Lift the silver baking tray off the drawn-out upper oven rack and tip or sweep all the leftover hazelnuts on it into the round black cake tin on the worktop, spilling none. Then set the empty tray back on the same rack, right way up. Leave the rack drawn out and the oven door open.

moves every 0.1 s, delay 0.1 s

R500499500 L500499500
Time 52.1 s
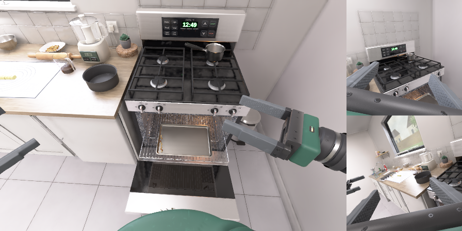C549 R536567312419507558558517580110e616602210 L411572306555507583578532446110e445543230

B499501496
B496504484
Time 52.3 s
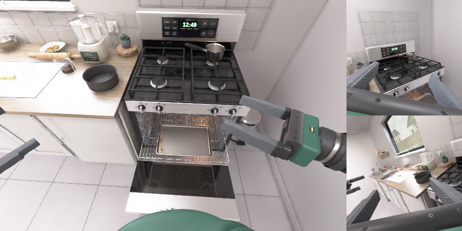C549 R536567312419507558558517580110e616602211 L412572306555507583578532446110e445543230

L499499499 B492507469
B489511456
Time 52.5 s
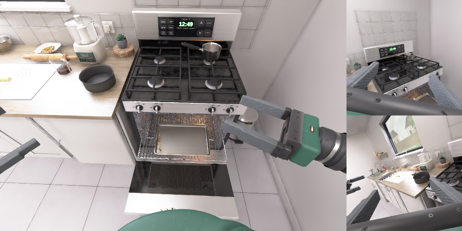C550 R536567312419507558558518580110e616602212 L411572306555507583578532446110e445543229

B487514445
R496498498 B485516436
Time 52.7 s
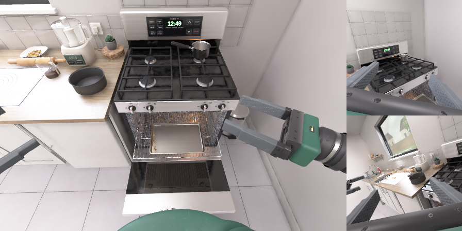C550 R536567312419506558558517580110e616602214 L411572306555507583578532446110e445543230

B484517431
B483517431
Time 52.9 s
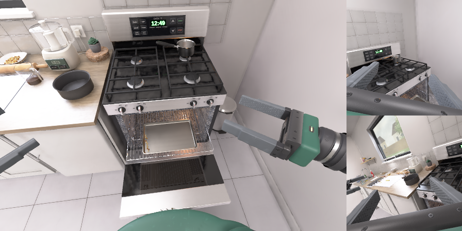C550 R535567312419507558558517580110e617602215 L411572306555507583578532446110e445543230

B484516434
B486515441
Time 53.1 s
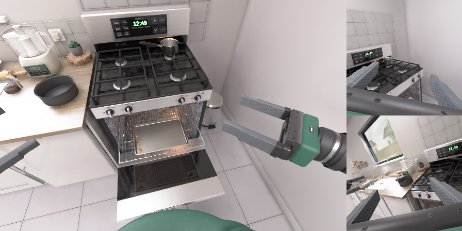C549 R536567312419507558558517580110e617602215 L411572306555507583578532446110e446543230

B488512451
B491509463
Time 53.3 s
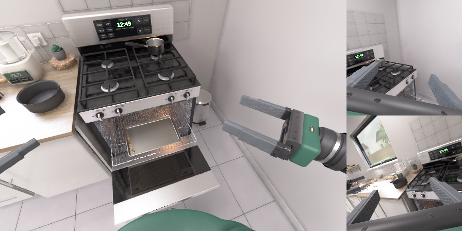C549 R536567312419506558558517580110e617602214 L411572306555507583578532446110e446543231

B495505477
hold
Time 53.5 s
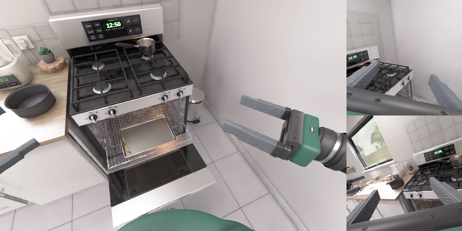C549 R536567312419507558558517580110e617602212 L412572306555507583578532446110e446543231

hold
hold
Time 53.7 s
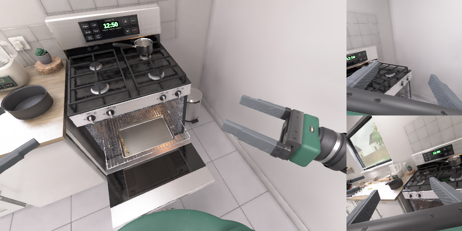C549 R536567312419507558558517580110e617602211 L412572306555507583578532446110e446543231

hold
hold
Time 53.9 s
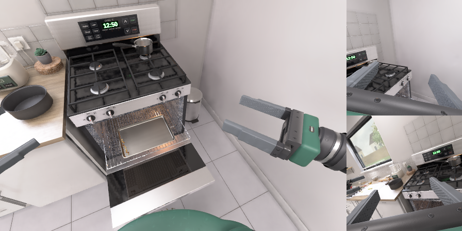C550 R536567312419507558558517580110e616602210 L411572306555507583578532446110e445543230

hold
hold
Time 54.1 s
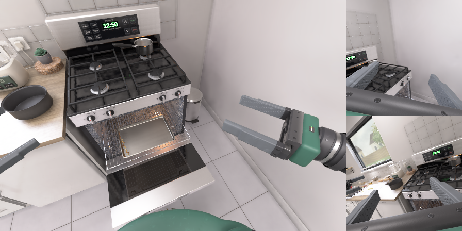C549 R536567312419507558558517580110e616602211 L411572306555507583578532446110e445543230

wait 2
R500500500 L500500500
R499504500e500506500 L499505500e500506500
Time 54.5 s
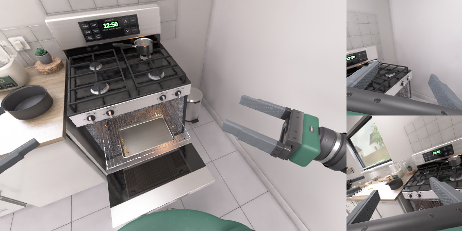C549 R536567312419507558558517580110e616602211 L411572306555507583578532446110e445543230

R499512500e500513500 L499512500e500514500
R499520499e500521500 L499520499e500520500
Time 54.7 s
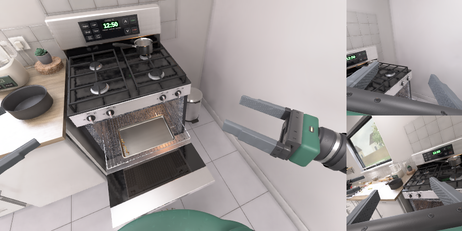C549 R536567312419507558558517580110e616602211 L411572306555507583578532446110e445543231

R500525499e500525499 L500525499e499521501
R500524500e500524499 L500525500e499521502
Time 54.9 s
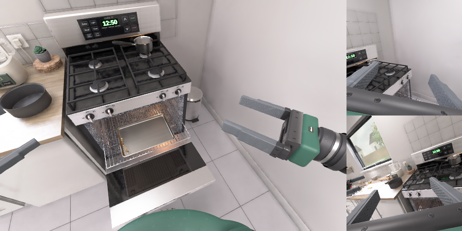C549 R536567312419507558558517580110e616602210 L411572306555507583578532446110e445543230

R500522500e500522499 L499522500e500521501
R499520500e500521500 L499520500e500521500
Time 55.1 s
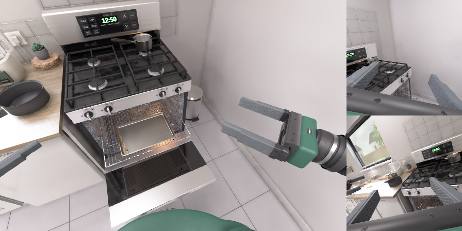C549 R536568312419507558558517580110e616603210 L412573306555507583578532446110e445543231

R499520500e500521500 L500520500e500521500
R500519499e500520500 L500520500e500521500
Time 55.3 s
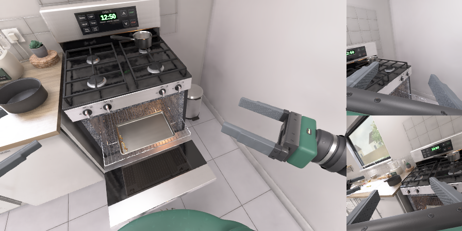C549 R536569312419507558558517580110e616603210 L411574306555507583578532446110e445543231

R500517499e500519500 L499517500e501521499
R500511500e500515502 L499511499e502519497
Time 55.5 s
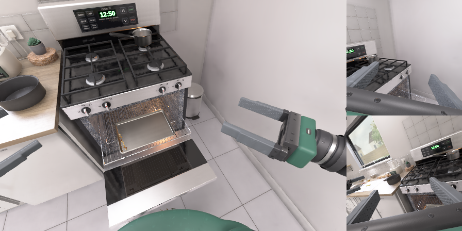C549 R536569312419507558558517580110e616603210 L412574306555507583578532446110e445543231

hold
hold
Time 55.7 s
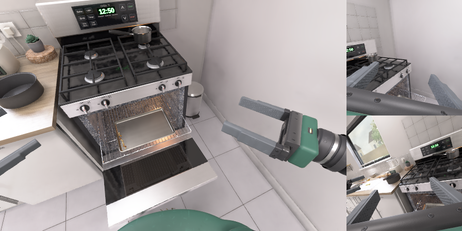C550 R536567312419507558558517580110e616602210 L411572306555507583578532446110e445543231

L500499500
hold
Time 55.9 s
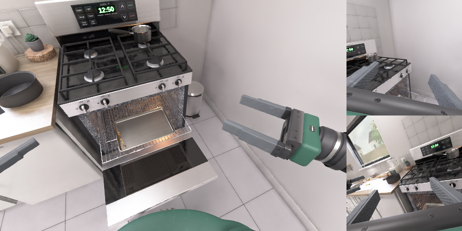C549 R536567312419507558558517580110e616602211 L411571306555507583578532446110e445543230

hold
R501501506502500501460 L497505505498499501460
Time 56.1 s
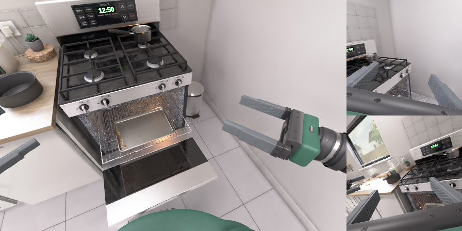C549 R536567312419507558558517580110e616602211 L411572306555507583578532446110e445543230

R503502513504500501460 L494512512495498503460
R506505523507500502460 L491520521491496506460
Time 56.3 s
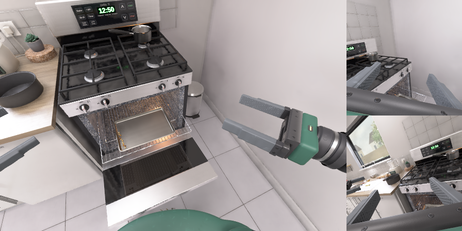C549 R536567314419505558558516580102e617603212 L411573307554509583578532446095e445543231

R509507530509500503460 L489527527488494507460
R511509535511500504460 L487531531486493508460
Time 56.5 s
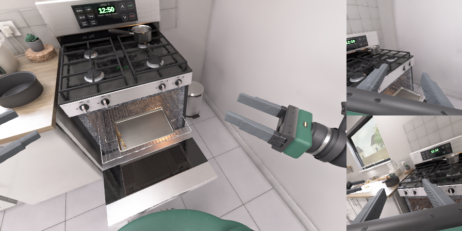C549 R537568318419502558558514581080e619605215 L409577311552515584578531446073e445543232

R512509537512501504460 L485533532485493509465
R511511538511502503473 L484535533485493510500
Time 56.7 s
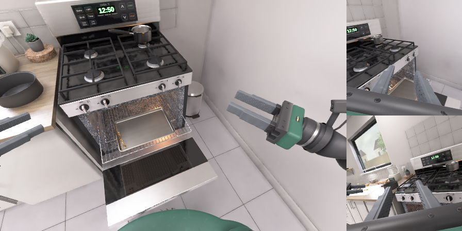C549 R540571327418493557557508582044e622610222 L406585319546529584579530446037e444543234

R510512537510503503500 L484536533485493510500
R508512535510503503500e505532534 L483536533485493511500
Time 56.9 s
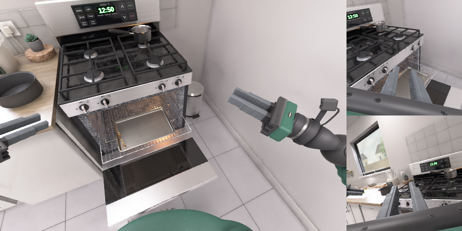C550 R542573333419488557557504582025e625616230 L404591324542538583579530446024e443543236

R508513534510504502500e502533533 L483537532485493511500
R507516534509505501500 L483539532486493511500
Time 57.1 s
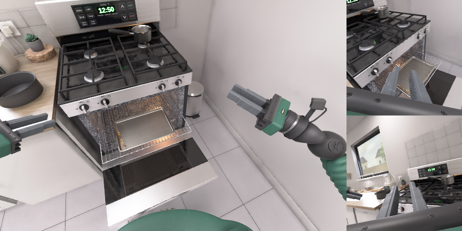C550 R544576342421481558559498581025e626622237 L399600333533553578579530447024e442543240

R507518535508506501500 L484540532486493512500
R505520534508507501500 L484540532486494513500
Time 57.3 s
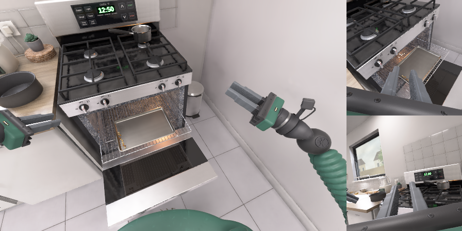C550 R546580349423476559562493578025e626629243 L396609339525563574579531447024e441544245

R503522533507508501500 L483541531487495513500
R502525532506510500500 L484542531487495513500
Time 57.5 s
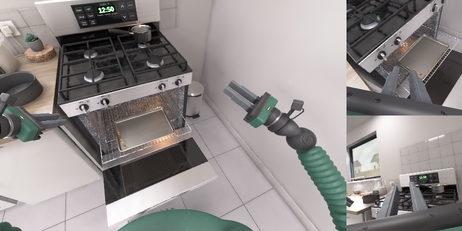C550 R547585357426472561566489574025e625635249 L393618346517572568578532446024e440545251

R500527531505511499500 L485542529488496513500
R498528528504512499500 L486542528489497513500
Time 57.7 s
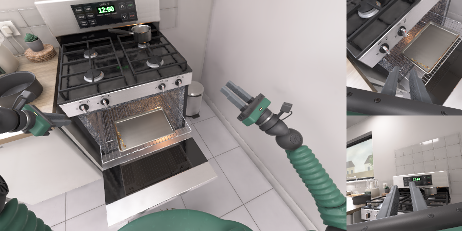C550 R547591364431470565571486569025e624641253 L390627353508579561577534445024e439548258

R497529525502512499500 L487544527490498513500
R495531523501513498500 L488545527491499513500
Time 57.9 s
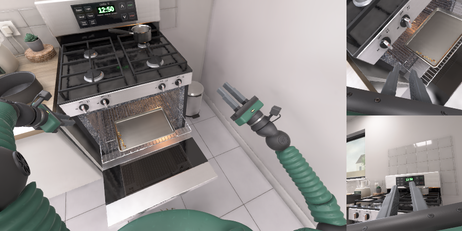C550 R547597370436468570577484562025e622645255 L387636359500584554574536444024e438551266

R493533522500514497500 L489545525493500513500
R492534519498514497500 L491546523495501513500
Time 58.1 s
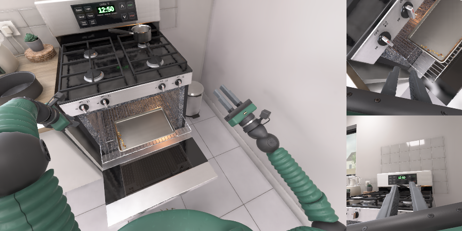C550 R546602374441468574580482557025e621648257 L385643363494587550572538442024e439556275

R491534516497513498500e501489512 L493547520496502512500
R489535514496513498500e501486516 L496547518498503511500
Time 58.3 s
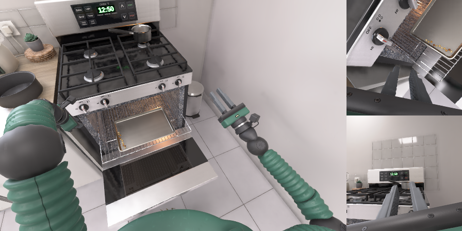C550 R544612379450471582587481546025e620648259 L383656369485588545567543439024e439561282

R488535513495513497500e500485520 L499548517501504509500
R487538511493513497500 L504549515505503505500
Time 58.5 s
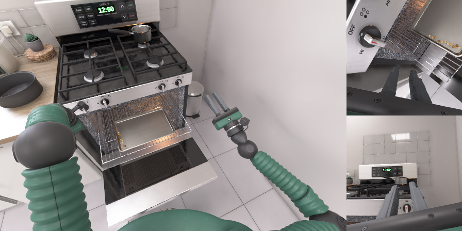C550 R542618381455473585589481541025e620646262 L383663372481588544563546437024e440567289

R487539510492513497500 L506549511508502502500
R486536508492512497500 L508543508510499498500
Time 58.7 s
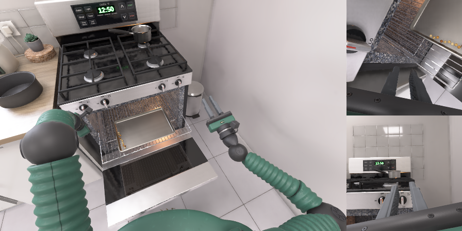C550 R540626384463478590592481533025e620644267 L383674376478585547559550437024e437571292

R487532506492510497500 L509535506511497494500
R487532505492509498500 L510526505511495492500
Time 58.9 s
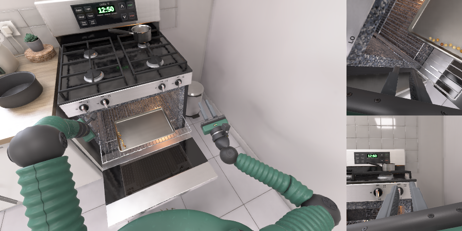C550 R536636386472485595595480525025e618643272 L386686378479582554561554442024e428574292

R486535504491509498500 L509519506511493490500
R485537504490508499500 L508514508512492489500e446533479
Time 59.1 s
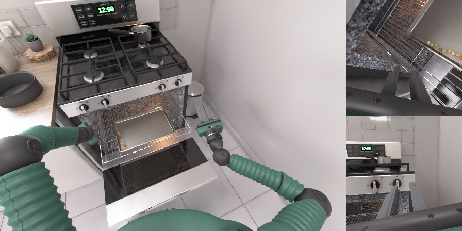C550 R534643388478491597596480520025e615644278 L388692379482579559566554448024e415579288

R485536505489507499500 L507511508512490487500e454536481
R485536505489506500500 L507509508511490487500e461537482
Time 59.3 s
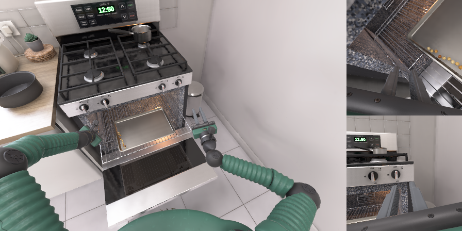C550 R531652388483498599597481516025e612647283 L390695381484575564574552457024e404585284

R485536504488505500500 L506508507510490487500
R484538504487503501500 L506508507509490487500
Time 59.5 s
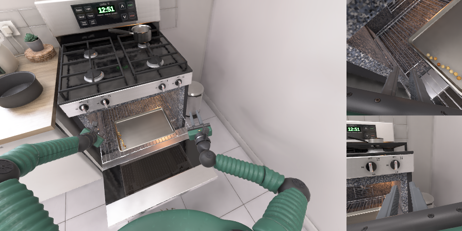C550 R527660390487506599597482513025e608649288 L391697383486572568581547467024e396592281

R484539504486502502500 L505507507508489487500
R485538505487500503500 L505506507508488487500
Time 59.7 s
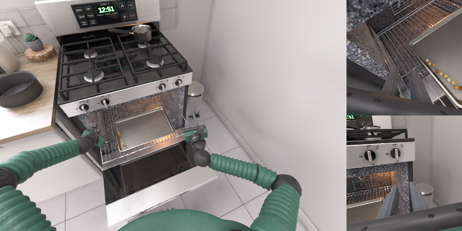C550 R524668391489516598598484513025e604651291 L393699384487569571588541476024e391599278

R486533505488499503500 L505505508508488487500
R486531505487497504500 L504505508508489488500
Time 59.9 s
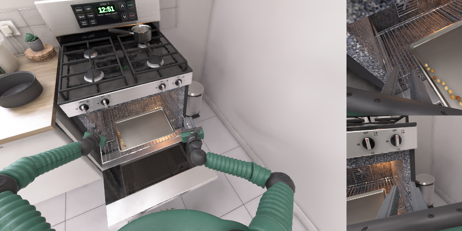C550 R521676392489524596598487515025e600652294 L394701386487567573593533486024e387606276

R486533506486496505500 L504504508508489488500
R487532506487495506500 L504504508507488487500
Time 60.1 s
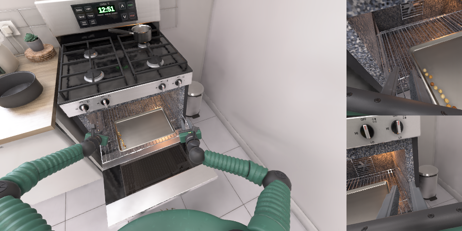C550 R518683393486533593598492518025e598653296 L394702388487564576597525495024e385613274

R488527505489494506500 L503504508507488487500
R490524506490493506500 L502503508507488487500
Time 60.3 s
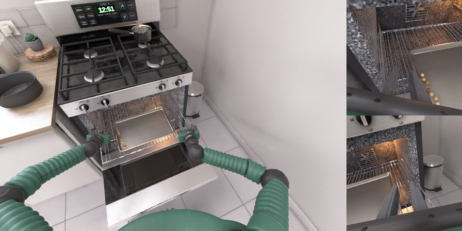C550 R515690395481540590598498522025e597653297 L395703390486562578599516505024e384619273

R491523507489492507500 L502503508506488488500
R491523507489492508500 L503503508506488488500
